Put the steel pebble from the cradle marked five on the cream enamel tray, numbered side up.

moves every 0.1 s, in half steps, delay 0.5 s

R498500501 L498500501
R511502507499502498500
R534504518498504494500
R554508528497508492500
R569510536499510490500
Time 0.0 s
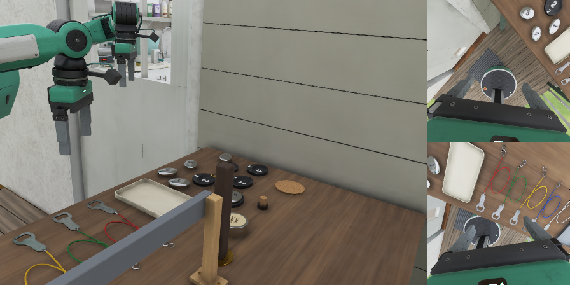C520 R428570426500600501501501400110e360528365 L429559540500600500502500400110e396518626

R581512540497510486500
R585516541497512486494e563494549
R588520542497514486500e562492553
R591522543497512484494
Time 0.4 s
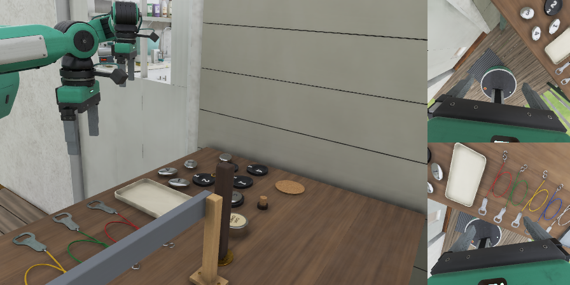C520 R436571430503600500497500400110e365528369 L429559540499600500502500400110e396518625

R589522544497512484500
R589524544497514484495
R587526540495512485500
R587530540495512485496
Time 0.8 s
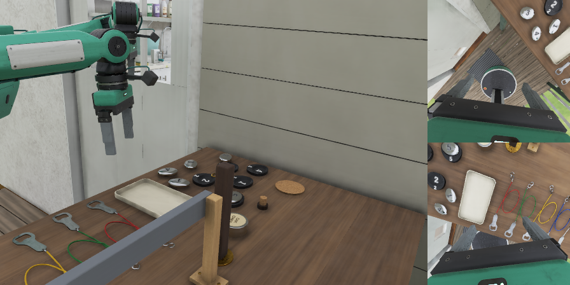C520 R452574437511599498490499401104e375527376 L429559540499600500502500400110e396518625

R587532540497512484500
R587534540497512484496
R584536537497512484500
R584538535497512484500
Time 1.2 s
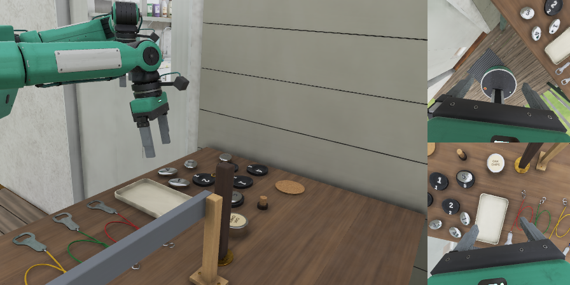C520 R475580448522597493479497402095e392528393 L429559540499600500502500400110e396518625

R583544533497514484500
R580550532497514484500
R568554528496510487500
R555554520496508489500
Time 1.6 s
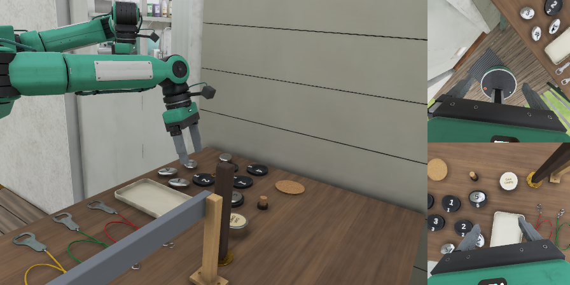C520 R495587457531594488469498405087e402532409 L429559540499600500502500400110e396518625

R539550510
R524544502
R511528501
R502510499
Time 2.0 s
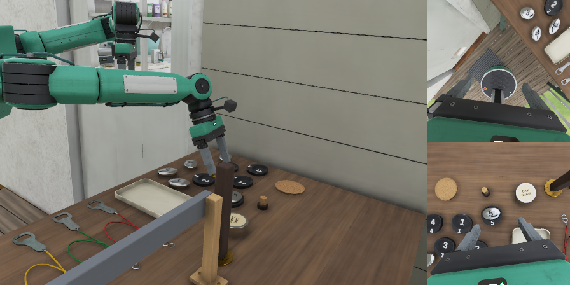C520 R513598464538591482460499408087e410540429 L429559540499600500502500400110e396518625

hold
hold
hold
hold
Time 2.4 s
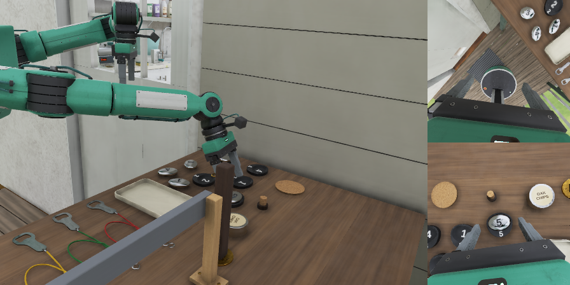C520 R520607465541589481458500409087e412547440 L429559540499600500502500400110e396518625

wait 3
R503512497502500499494
R508526493502500499485
R506534494
R503532497501502497500
R500526500
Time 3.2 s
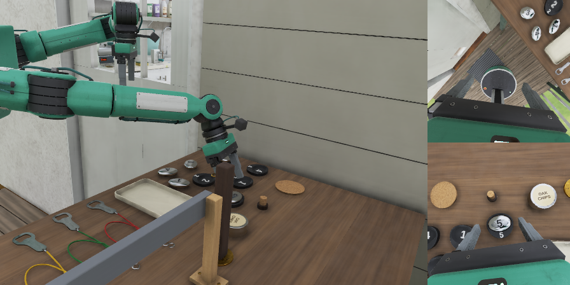C520 R520608465541589481458500409087e412547440 L429559540499600500502500400110e396518626

R498516501
R497512499
R497510499
R497508499
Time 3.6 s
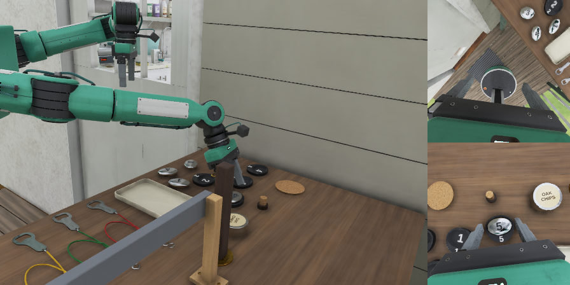C520 R522613464541589482458501409072e412551443 L429559540499600500502500400110e396518625

R497508499
hold
hold
R496508501500498500482
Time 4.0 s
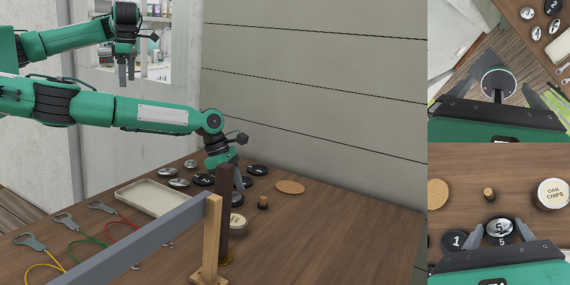C520 R522617464542589482457501410072e412553444 L429559540499600500502500400110e396518625

hold
R497510499
hold
hold
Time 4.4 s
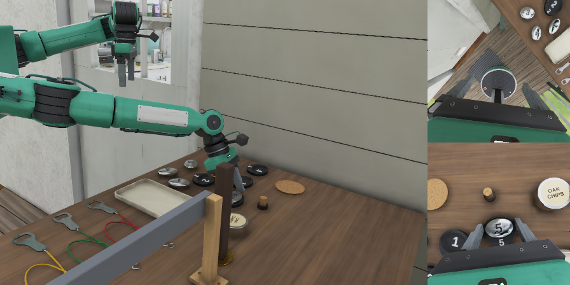C520 R522617464542589482457501410072e412553445 L429559540499600500502500400110e396518626

hold
R497500499
R497490499
R497480499
R496470499
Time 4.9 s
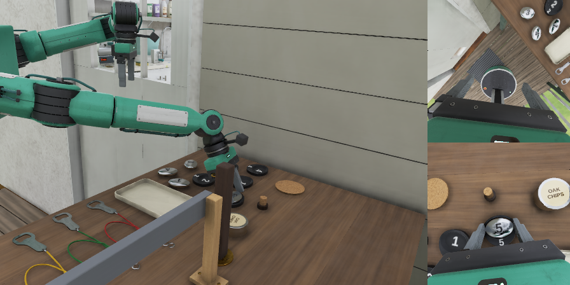C520 R522617464542589482458501409064e412553444 L429559540499600500502500400110e396518625

R487466500
R477462499
R458466493
R438472491
R420480489
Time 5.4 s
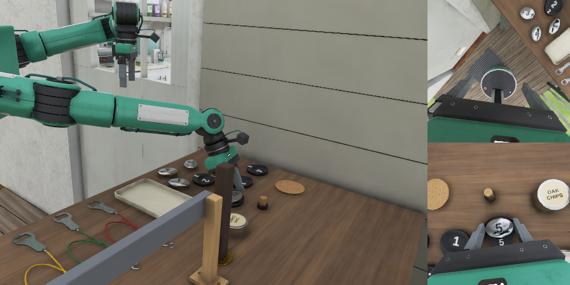C520 R522615464542589482458501409064e412551442 L429559540499600500502500400110e396518625

R410486490
R408494489e469474422
R408498489e471478432
R406504489498502501500e468486437
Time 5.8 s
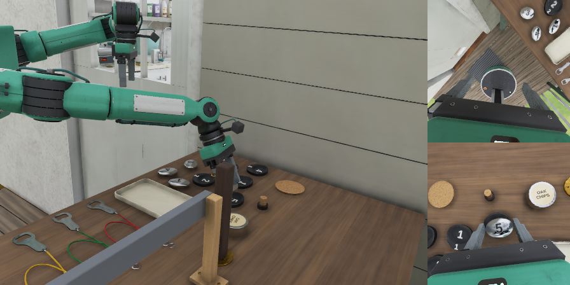C520 R515608463542589482458501409064e410544427 L429559540499600500502500400110e396518626

R408508489e468490443
R416514490
R430516492
R447520494
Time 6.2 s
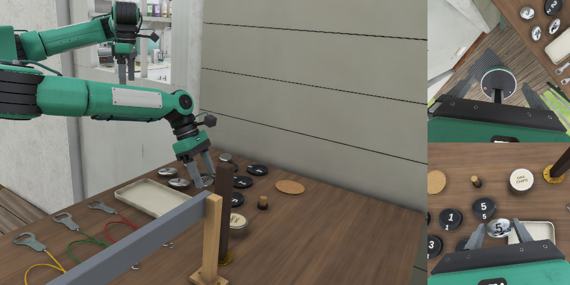C520 R495606461542589482458501409064e403539409 L429559540499600500502500400110e396518626

R461520496
R478510499
hold
R498500501
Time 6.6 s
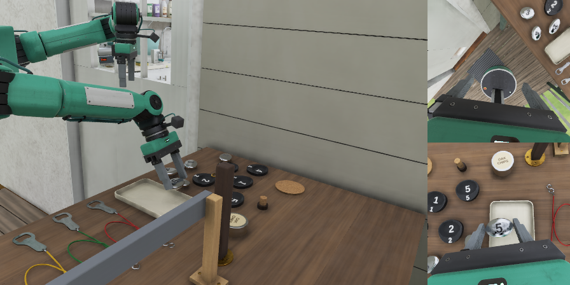C520 R478608459542589481458501409064e398537400 L429559540499600500502500400110e396518625

hold
hold
hold
R498508501500498500500
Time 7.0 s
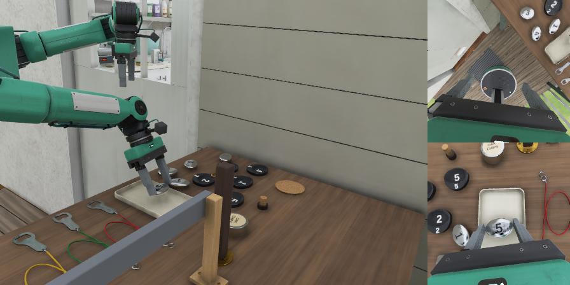C520 R470611458541589481457500409064e395538395 L429559540499600500502500400110e396518625

R498520501
R498522501
R496518501
R496514501
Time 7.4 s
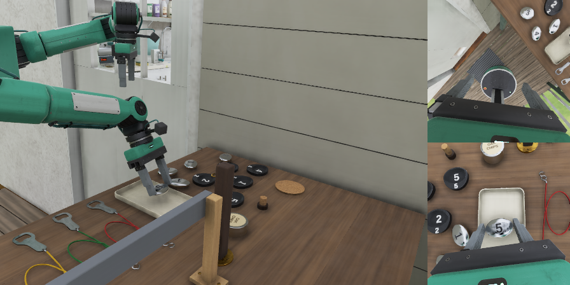C520 R470612457541589481457500410064e395539395 L429559540499600500502500400110e396518625

R498512501
hold
hold
hold
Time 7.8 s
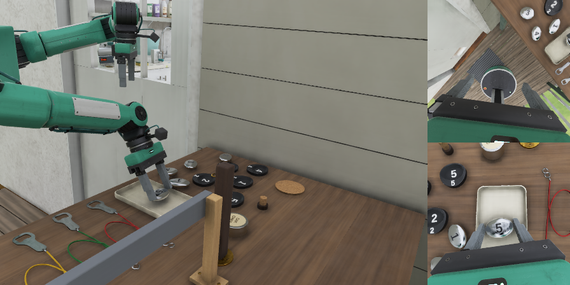C520 R470616458541589481458500409064e395541396 L429559540499600500502500400110e396518625

R497502499
R497504499500498500510
hold
R498504501
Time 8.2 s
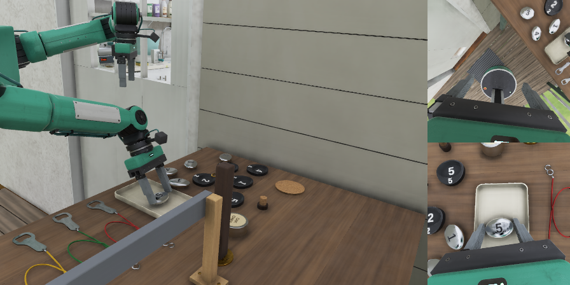C520 R470618458541589481458500409064e395542396 L429559540499600500502500400110e396518625

hold
R498498501
R498488501
R496476501500500500504
R494462500
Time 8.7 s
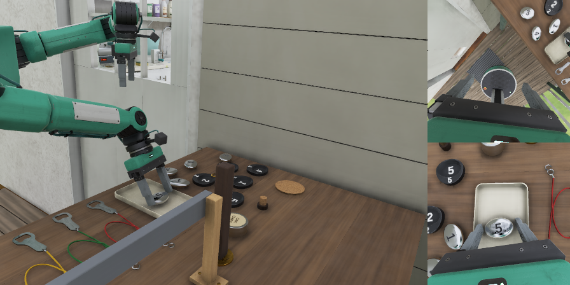C520 R470618457541589482459500409074e395542396 L429559540499600500502500400110e396518625

R491448499499500498513
R481438500
R472432499500502500510
R466432499e484462484
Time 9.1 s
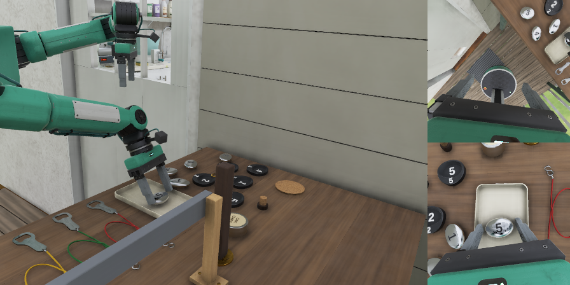C520 R470616458541589482459500409077e395541395 L429559540499600500502500400110e396518625

R460438499
R461452498
R466466499
R481482500
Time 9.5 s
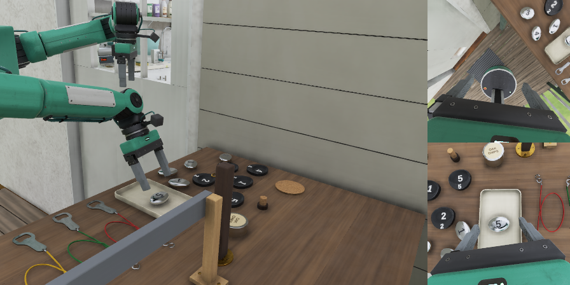C520 R466603457542589481459500409100e392535392 L429559540499600500502500400110e396518625

hold
R498500501
hold
hold
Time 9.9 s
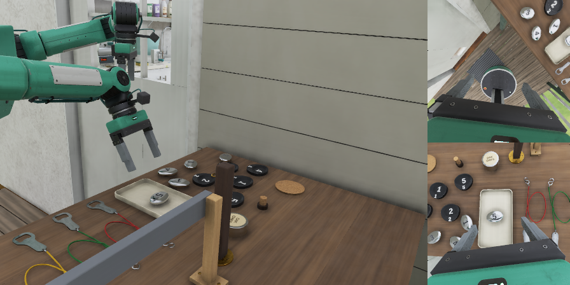C520 R458592457542589481459501409100e388529388 L429559540499600500502500400110e396518625

hold
hold
hold
hold
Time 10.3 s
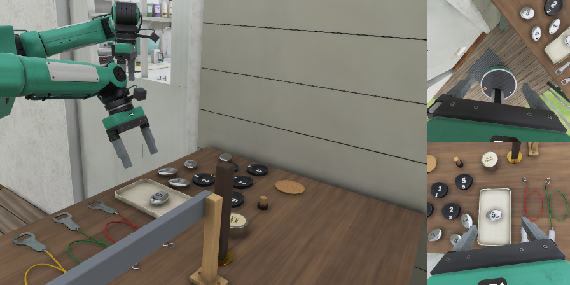C520 R457591457542589481458500409100e388528388 L429559540499600500502500400110e396518625

hold
hold
hold
hold
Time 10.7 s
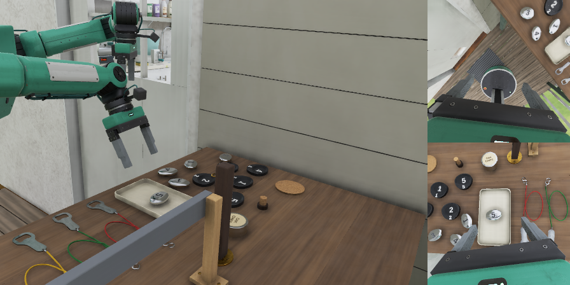C520 R457591457542589481458500409100e388528388 L429559540499600500502500400110e396518625

done
